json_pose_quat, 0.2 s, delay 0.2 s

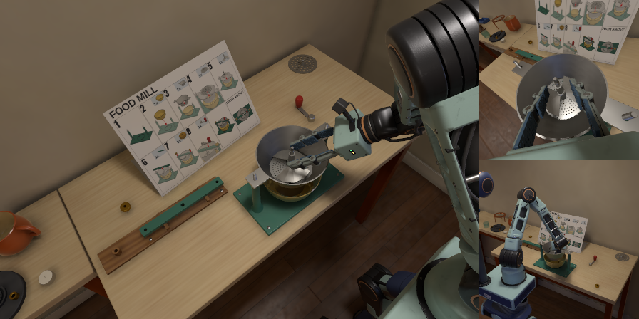R 470 -38 171, 60 48 -64, 63 -78 1, 50. Base. Camera 164 343 850, 48 -31 -82, -64 -76 -8
{"arm": {"position": [0.470, -0.038, 0.171], "rotation": [0.138, -0.854, -0.302, -0.400], "gripper": 0.050}, "base": [0.000, 0.000, 0.000]}

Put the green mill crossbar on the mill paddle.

{"arm": {"position": [0.459, -0.047, 0.244], "rotation": [0.139, -0.854, -0.306, -0.397], "gripper": 0.056}}
